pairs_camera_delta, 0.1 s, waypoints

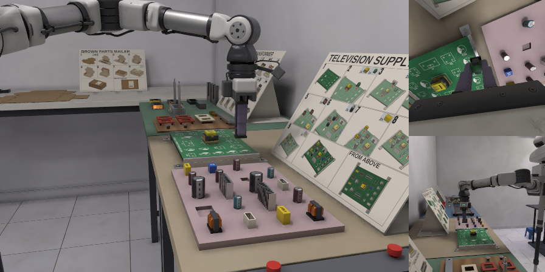R 86 -19 821, 0 97 25, 8 25 -96, 20. Base. Camera 279, 0 -97 -25

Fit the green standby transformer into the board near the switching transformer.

position x=+0 y=-8 z=+35 rotation rx=+0.0 ry=+26.1 rz=+6.8 grip=-20 | base forward=+0 left=+0 turn_left=+0.0
